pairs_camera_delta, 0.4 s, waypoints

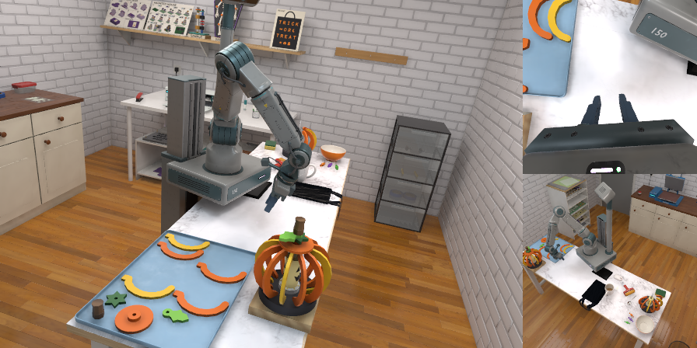R 26 108 1325, -44 75 50, 12 -51 85, 33. Base. Camera 738, 11 -92 -38

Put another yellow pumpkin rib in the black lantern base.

position x=-109 y=+50 z=-101 rotation rx=-1.4 ry=-1.0 rz=+12.3 | base forward=+0 left=+0 turn_left=+0.0
